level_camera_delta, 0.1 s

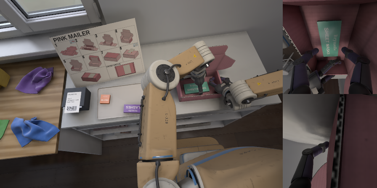R 345 776 415, -4 60 80, -99 10 -12, 3, tips 0 -8 145, 0 12 144. L 238 751 366, 26 97 3, -10 0 99, 63, tips 0 41 146, 0 -39 147. Base. Camera 1559, -8 91 40, 100 8 0

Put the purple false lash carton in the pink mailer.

R501507501504501499497t500519490i500475487 L501466494500500500501t500500500i500500500
